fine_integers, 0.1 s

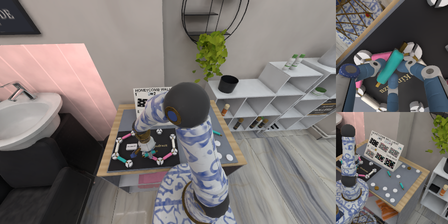R 310 237 80, -6 -5 -100, 94 33 -7, 18, tips 0 -19 147, 12 10 145, -13 10 145. Base. Head -4 47. Camera 19 145 748, 68 -5 -73, -7 -100 0
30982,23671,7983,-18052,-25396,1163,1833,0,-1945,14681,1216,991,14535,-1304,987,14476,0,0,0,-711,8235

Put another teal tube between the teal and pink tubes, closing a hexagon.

30557,29142,7758,-16355,-26297,1089,342,0,-1177,14384,778,389,14250,-872,491,14211,4,6,0,-733,8228
